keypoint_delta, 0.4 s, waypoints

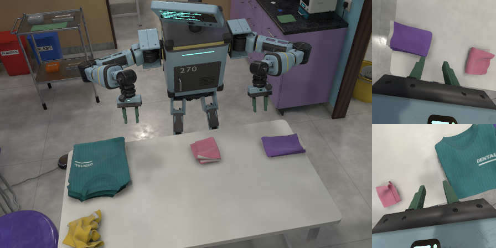R -311 1102 1319, 2 93 -37, -100 0 -6, 44. L 321 1145 1427, 5 94 -34, -99 0 -15, 44. Base. Camera 2172, -3 65 76, 100 5 0

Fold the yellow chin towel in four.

R500500500 L500500500 B525435498
